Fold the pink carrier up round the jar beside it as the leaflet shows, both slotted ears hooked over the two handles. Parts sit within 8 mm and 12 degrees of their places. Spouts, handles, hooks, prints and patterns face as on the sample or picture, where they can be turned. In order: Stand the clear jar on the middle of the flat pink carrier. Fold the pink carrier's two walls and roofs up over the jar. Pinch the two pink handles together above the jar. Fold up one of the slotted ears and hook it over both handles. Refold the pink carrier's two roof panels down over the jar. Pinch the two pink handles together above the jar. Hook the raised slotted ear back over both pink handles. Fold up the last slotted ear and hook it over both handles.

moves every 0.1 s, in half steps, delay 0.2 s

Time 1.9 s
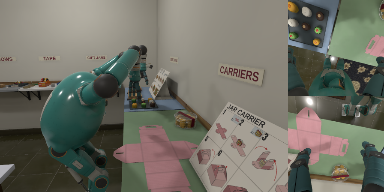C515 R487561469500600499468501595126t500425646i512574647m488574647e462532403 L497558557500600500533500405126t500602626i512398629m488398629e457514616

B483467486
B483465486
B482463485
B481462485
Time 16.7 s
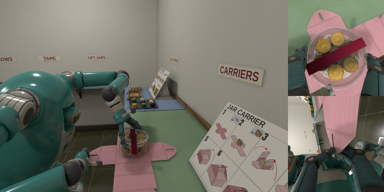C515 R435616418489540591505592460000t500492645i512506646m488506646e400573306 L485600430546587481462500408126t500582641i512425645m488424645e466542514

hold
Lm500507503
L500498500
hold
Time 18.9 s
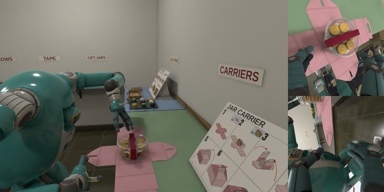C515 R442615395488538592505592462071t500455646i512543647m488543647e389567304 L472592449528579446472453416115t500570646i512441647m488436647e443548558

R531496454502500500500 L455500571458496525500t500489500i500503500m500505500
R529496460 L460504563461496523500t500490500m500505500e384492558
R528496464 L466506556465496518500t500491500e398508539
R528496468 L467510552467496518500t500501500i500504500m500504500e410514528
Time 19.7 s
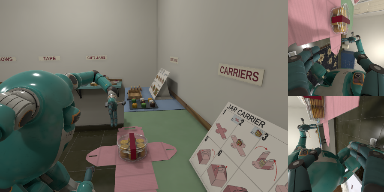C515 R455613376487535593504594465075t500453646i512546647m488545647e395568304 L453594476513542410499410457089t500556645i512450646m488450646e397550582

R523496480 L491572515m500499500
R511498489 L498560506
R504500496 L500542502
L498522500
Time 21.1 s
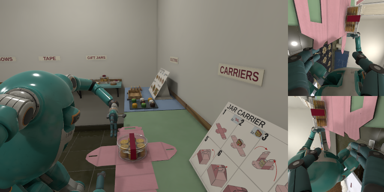C515 R469611368486533593505594467075t500453646i512546647m488545647e406571306 L456612479513534407505406466085t500552645i512450646m488450646e397567580

R505432516e498480494 L507432486
R496410528e488482493 L504410472
R495402540e492488495 L505402458
R493404553e500480494 L506402445
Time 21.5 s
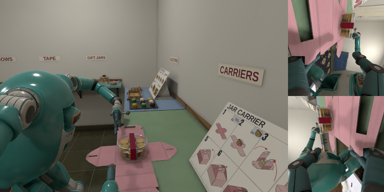C515 R473600371486534593505594466076t500453646i512546647m488545647e407569305 L460602477513535407505406466085t500552645i512449646m488450646e401560580

R492414557e506484498 L506414443
R494452532e506506504 L504454468
R500500500e498524506 L500500500
R506548468e490534507 L496548532i500502501
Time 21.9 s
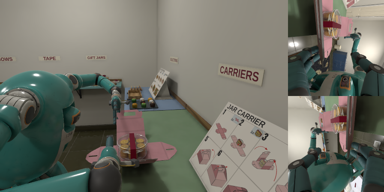C515 R471581382486535593505594466076t500453646i512547647m488545647e408566305 L462582466513535407504406465085t500552645i512448646m488450646e409551579

R507576449 L493576551
R509582453 L495582548
R518570467 L500568536i500501500e476532502
R549542487 L513540521e496520498
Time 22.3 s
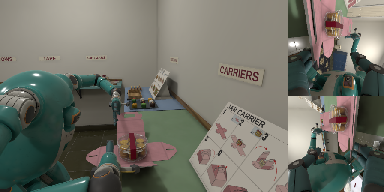C515 R472592375486534593505594467076t500453646i512547647m488545647e407574307 L461594473513535407505406466085t500552645i512450647m488450646e402558581

R580514505 L525514510i500499499e512512495
R589502512 L528502504e516508495
R577496515 L526498502i500499500e516504495
R543478517 L516478493
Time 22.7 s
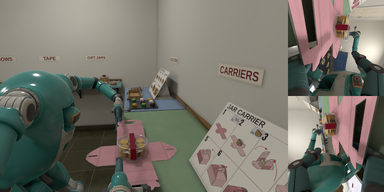C515 R485600373486533593505594467076t500453646i512546647m488545647e420578312 L464601478513534407505406466085t500552645i512450647m488450646e403562580

R512458523 L507458480
R496438534 L506436464
R493424547 L505426452
R492422557 L508424443
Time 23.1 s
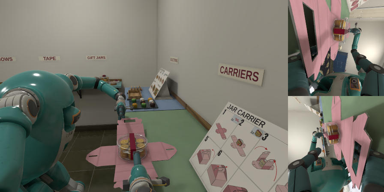C515 R492594377486534593505594466076t500453646i512546647m488546647e426576314 L467595475513535407505406466085t500552645i512449647m488450646e407559579

R490428567 L510428435
R489440577498500500500 L509438425
R488450585494500500500 L511452417i500501500m500501500
R488464591488500499500 L510464413
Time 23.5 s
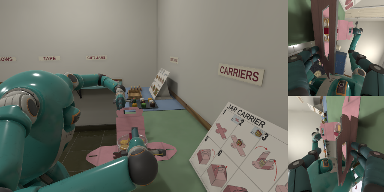C515 R490578391486535593505594466076t500453646i512546647m488546647e429571314 L469579462513535407505406465085t500552645i512449647m488449646e419552575

R486476591480500497500 L511474415e581462449
R486486587476502496500 L509486423e571460449
R489494581474502496500 L510494433500500500500e561460450
R490502567472500496500 L507500447e547466457
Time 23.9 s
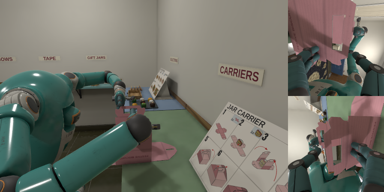C515 R487571410486546588507589454076t500453646i512546647m488546647e439565317 L471572443513535407505406466085t500551645i512449647m488449646e436544565

R493508551470500496500e550460527 L506504464e532472466
R494508534468500494500e544456527 L503504478e519482479
R496506524466500494500e542460531 L501500490e509490489
R495508520466500494500i500498500 L502502496i500501500e504496496
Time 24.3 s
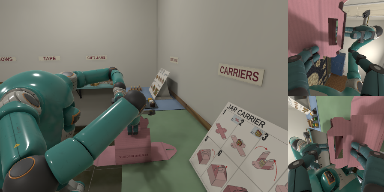C515 R485573423488565575509576435077t500453646i512547647m488546647e450556323 L473572433513535407505406466085t500551645i512449647m488450646e444538557

R497512516464500494500t500502500i500497500m500498500 Le502500500
R497514512464500496500t500504500m500497500 L502502498
R499516510464500496500t500509500i500494500m500494500 L500504498
R499516510464498496500t500515499i500490500m500490500 L500504498m500499500
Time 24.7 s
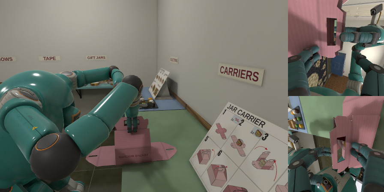C515 R485575426492584554512555417075t500454646i512546647m488546647e459550332 L473572432513535407505406465084t500551645i512450646m488450646e445538557

R499520510464498496500t500515498i500488499m500488499 L500506500
R499522508464500494500t500512498i500488499m500488499 L502508500
R497520508466500494500t500495500i500498500m500498500 L502508498m500498500
R497520508466500496500 L502508498i500498500
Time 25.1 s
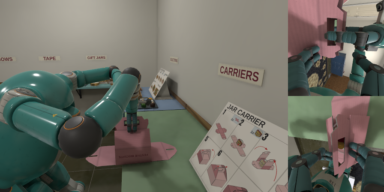C515 R485578427495596529514530405052t500468645i512538646m488538646e467545343 L473573432513535407505406465083t500552645i512451647m488451646e445538557

R498520506468500498500t500498502i500500501m500500501e526478554 L500508498m500497500
R500518504474498498500t500508500i500495500m500495500e517472539 L500508498i500497500
R500512502482498497500t500511499e510476525 Lm500496501
R500506502492500499500e505488512
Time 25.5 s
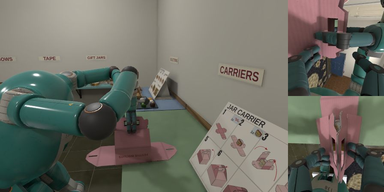C515 R485582428499600504514504401055t500465645i512537646m488537646e473540354 L473574432513535407505406466083t500552645i512451647m488451646e445538556

R500504502t500505499i500495499m500495499 Li500496500m500495500
Rt500495501i500496500m500497500 Lm500495500
Rm500497500
Ri500496501m500497501 Lm500495500
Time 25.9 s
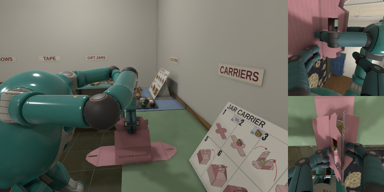C515 R485583428500600498515498401041t500474644i512533646m488533646e473538356 L473575432513535407505406466084t500552645i512450647m488451647e445538556

Rt500503500i500500501m500500501 L500502502
R500504502t500505499i500497500m500497500 L497502514500502500500m500495499
R500508502500500500500t500507499i500496499m500496499 L492502533
R498512502498500500500t500504499 L485506549500502500500i500499500
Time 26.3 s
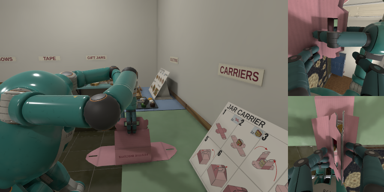C515 R485583428500600498515498401045t500471645i512533647m488533647e473538356 L473575432513535407504406465085t500551645i512448647m488450647e444540557

R498512500t500504499i500495499m500496499 L478508556500504500500i500501500m500501500
R500512498m500496500 L469516552i500502500m500503500
R500514498t500503500i500496500m500496500 L461522547502504500500
R500512498 L454530537502504500500
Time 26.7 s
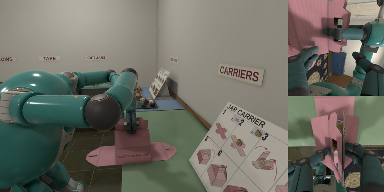C515 R485584428501600497515497401037t500476644i512530646m488530646e474539356 L469576443511535407504406465087t500551645i512448647m488446646e434548567

R500512500t500502500 L452536527500504500500
R500512500t500502500i500497500m500497500 L449538515500504500500m500501500
R500514498 L448540507502504500500
R500514498 L448542501502504500500
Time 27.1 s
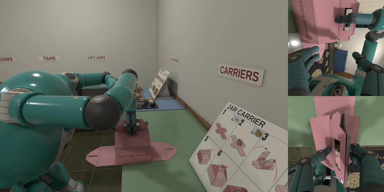C515 R485586428501600497515497401031t500479644i512527646m488527646e474539356 L459583450509536407503407464085t500551645i512449647m488449646e424551573

R500516498 L450544495502504502500e498500502
R500516498t500501500 L453546493502504502500e508500495
R500518498 L459550491500504500500e515504491
R500520498t500502500i500498500m500498500 L469554490e517518489
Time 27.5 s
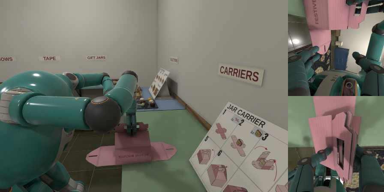C515 R485587428501600497515497401027t500480643i512525646m488525646e474540356 L447592450506537407502407463085t500552645i512449647m488449646e423552573

R500520498t500503500i500497500m500497500 L479556489500502500500e509540489
R500520498t500504500i500496500m500496500 L487560489500502500500e495562492
R500520500t500504499i500496499m500496499 L491558491498502500500e486570493
R500518500t500505499i500495499m500495499 L496546494e486554495
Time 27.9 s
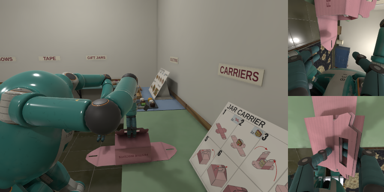C515 R485590428501600497515497401024t500482643i512523646m488523646e474542356 L441604448504537407501407463085t500552645i512449647m488449646e425560571

R500514498t500506499i500494499m500494499 L498532496
Rt500506499m500495499 L500514498
Rt500506498i500495499m500495499
Rt500506498i500494499m500494499
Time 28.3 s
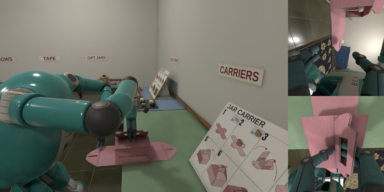C515 R485593428501600497515497401015t500487643i512519645m488518645e474543356 L440613446504536407501407464085t500552645i512449647m488449646e423568570

R500504500t500506498i500494499m500494499
Rt500506499i500494499m500494499
Rt500506499i500494499m500494499
Rt500507498i500493498m500494498
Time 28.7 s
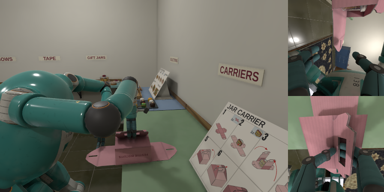C515 R485593428501600497515497401004t500492641i512514644m488513644e474543356 L440613446504536407501407464085t500552645i512449647m488449646e423568570

Rt500508497i500492498m500492498 L500502500
Rt500509496i500492497
Rm500492497
Rt500509496i500492497m500492497
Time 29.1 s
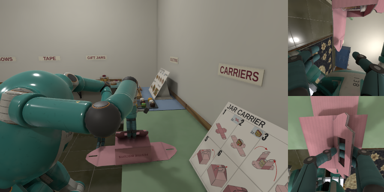C515 R485593428501600497515497401001t500494642i512512644m488512644e474543356 L440613446504536407501407464085t500552645i512449647m488449646e423568570

hold
R500504498498500500500
R500504500494500500500
R500504500488500499500
R500504500482500497500e510480533
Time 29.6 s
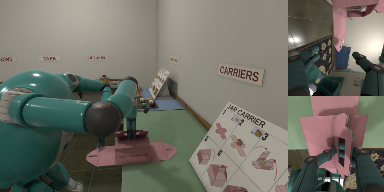C515 R485593428501600496515496401000t500494642i512512644m488512645e474543357 L440613446504536407501407464085t500552645i512449647m488449646e423568570

R498504502476500498500e513466545
R498504502474500498500e511458551
R498506502474498498500e508438556
R498504502474498498500e500412560
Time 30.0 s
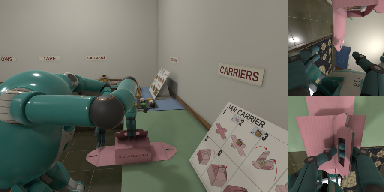C515 R485594428502598482514482403000t500495641i512512645m488512645e476537365 L440613446504536407501407464085t500552645i512449647m488449646e423568570

R500504502476500498500e494418563 L500500500500502500500
R500500500482502497500e493444549
R502504500488500499500i500491497m500491497e496472532
R502504498494500498500
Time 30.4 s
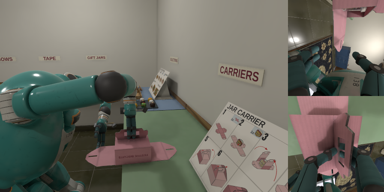C515 R484594428505593464514464408000t500495641i512512645m488512645e476521377 L440613446503536407501407464085t500552645i512449647m488449646e423568570

hold
hold
hold
L500500500
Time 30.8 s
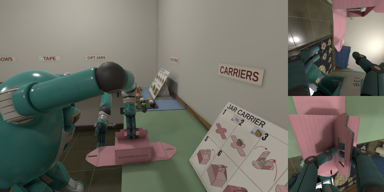C515 R485594428505592460513460409000t500495641i512512645m488512645e475519379 L440613446503536407501407464085t500552645i512449647m488449646e423568570

hold
hold
R500502500502500502500t500507498i500492497m500492497
R500500500506500502500t500504499i500494498m500494498
